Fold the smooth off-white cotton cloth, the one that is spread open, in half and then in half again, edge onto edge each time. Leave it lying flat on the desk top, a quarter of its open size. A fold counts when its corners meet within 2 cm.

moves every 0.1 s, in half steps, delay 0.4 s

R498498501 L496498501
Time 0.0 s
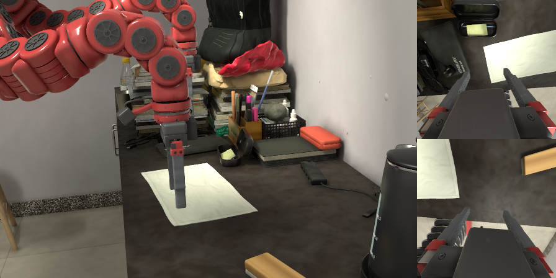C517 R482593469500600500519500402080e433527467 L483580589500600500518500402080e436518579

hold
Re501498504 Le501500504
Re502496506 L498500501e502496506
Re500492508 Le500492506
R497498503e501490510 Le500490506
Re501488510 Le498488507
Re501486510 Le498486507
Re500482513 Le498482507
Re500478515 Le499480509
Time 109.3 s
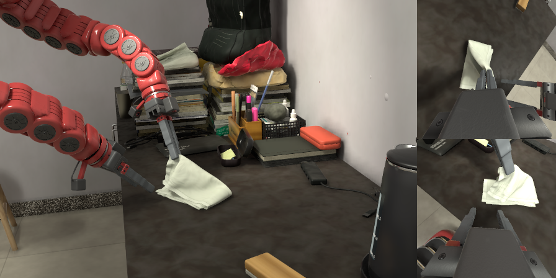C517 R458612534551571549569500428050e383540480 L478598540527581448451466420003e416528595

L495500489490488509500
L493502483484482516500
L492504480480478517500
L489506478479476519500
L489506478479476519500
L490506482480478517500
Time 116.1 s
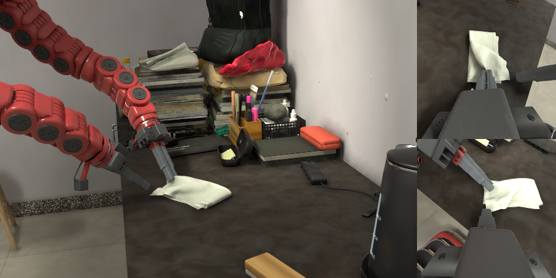C517 R459613537551571548569500427000e384542483 L474614547540569439434476429003e405541598

hold
R506504505502500499500
R511512509
R514516510
R509518508
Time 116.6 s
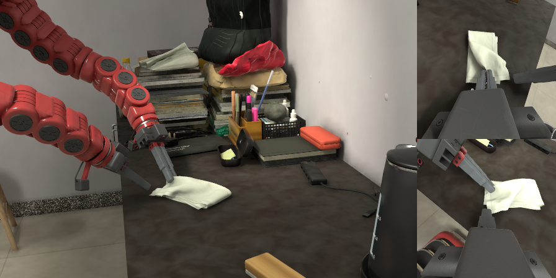C517 R459614537551571548569500427000e384542484 L474614547540569439434476429003e405541598

R506512506
R503508503
hold
hold
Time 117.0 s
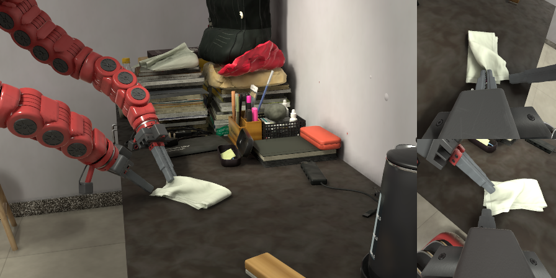C517 R460616539551571549569501427000e386543485 L474614547540569439434476429003e405541598

hold
R498498501500498500500
hold
R498500501
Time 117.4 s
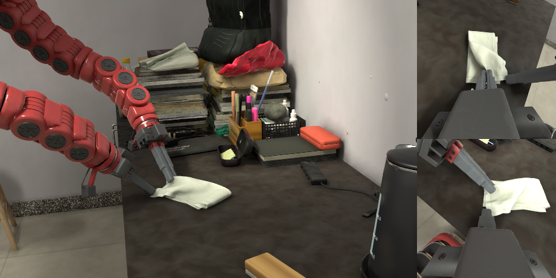C517 R461618539551570549569500427000e388544486 L474614547540569439434476429003e405541598

R497500499497500499500
R499500498
R501500497
R506500494
R509500489
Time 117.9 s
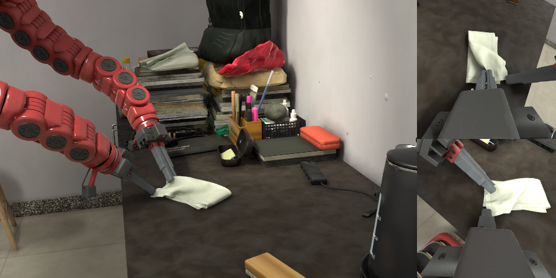C517 R461618539551570549569501428000e389544485 L474614547540569439434476429003e405541598

R514500485
R514500483
R514500485
R511500488
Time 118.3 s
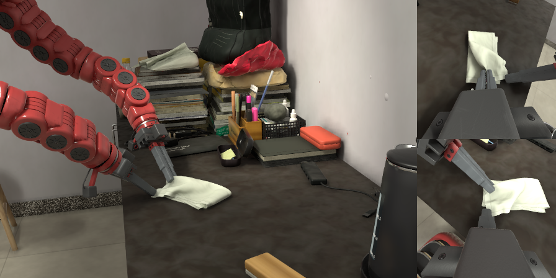C517 R462618539551571549569500428000e389544485 L474614547540569439434476429003e405541598

R508500491
R505500494
hold
hold
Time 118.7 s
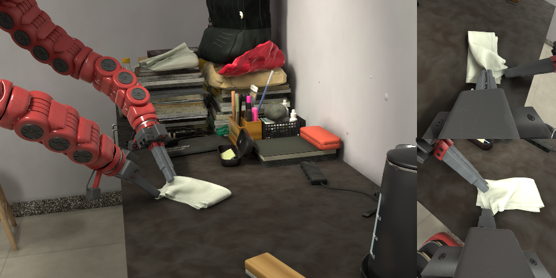C517 R464618536551571549569499428000e392543484 L474614547540569439434476429003e405541598

hold
R498494501
R497488499501502502500
R495480497
R491476497
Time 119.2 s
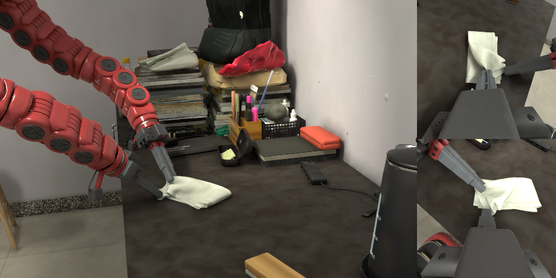C517 R466618535551571549569499428000e393542483 L474614547540569439434476429003e405541598

R491480497
hold
hold
hold
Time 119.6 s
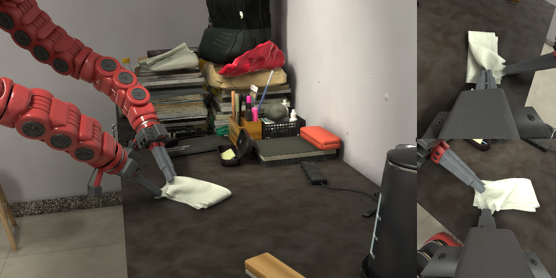C517 R465616535551571549569500427000e392542483 L474614547540569439434476429003e405541598

hold
hold
hold
R506498505
R514498510499498498500
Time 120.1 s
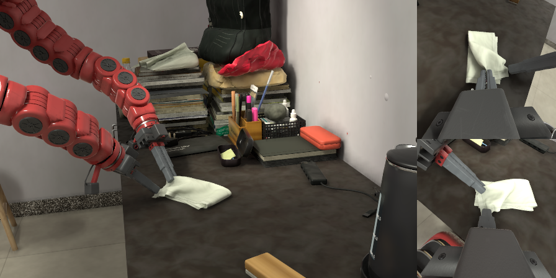C517 R465614534551571548569500427000e391541481 L474614547540569439434476429003e405541598

R519500513
R516504512
R508510506500500500500
R503512503
R500510500
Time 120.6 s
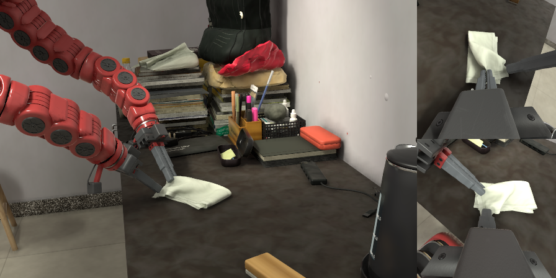C517 R466614535551571549569500428000e392541482 L474614547540569439434476429003e405541598

hold
hold
hold
hold
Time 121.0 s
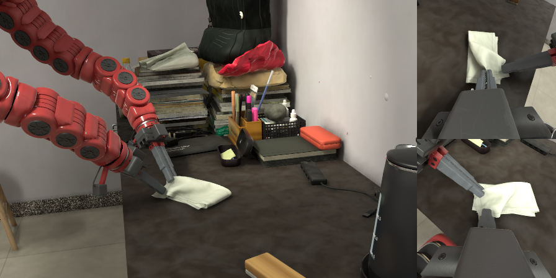C517 R468616536551571549569500428000e394542484 L474614547540569439434476429003e405541598

hold
hold
R498498501500502500500
hold
R498500501
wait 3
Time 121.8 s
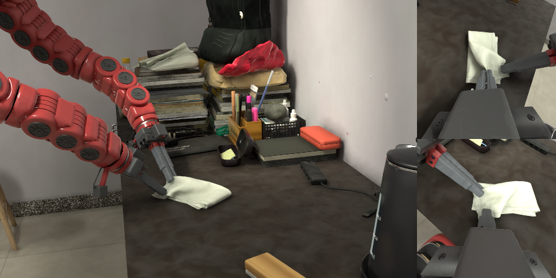C517 R468617536551571549569500428000e395542484 L474614547540569439434476429003e405541598

hold
hold
hold
R498500501
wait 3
R497498503
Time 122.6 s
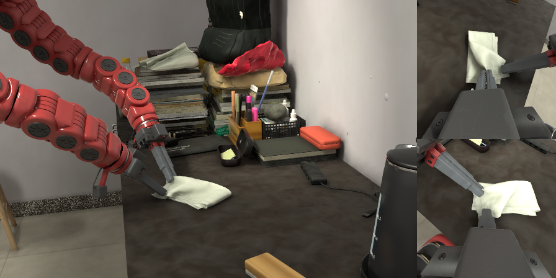C517 R468617536552571549569500427000e394542485 L474614547540569439434476429003e405541598

R495500506
R492500509
R491500511
R489500512
R488500514
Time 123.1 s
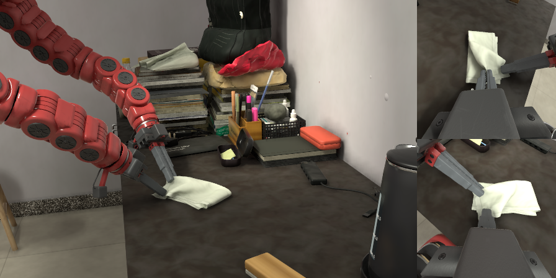C517 R468617536552571549569500427000e394543485 L474614547540569439434476429003e405541598

R487500512
R489500512
R488500510
R489500512
